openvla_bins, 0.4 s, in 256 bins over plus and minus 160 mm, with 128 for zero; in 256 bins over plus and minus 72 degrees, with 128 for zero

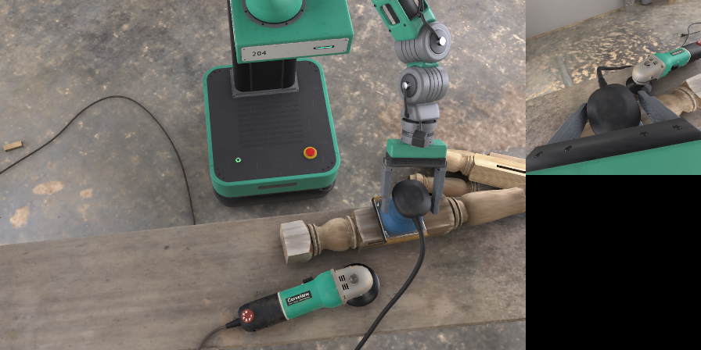R 312 68 1139, -1 94 33, -100 -1 1, 93. Camera 1243, 0 -42 -91

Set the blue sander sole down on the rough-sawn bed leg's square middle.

128 128 128 128 128 128 254
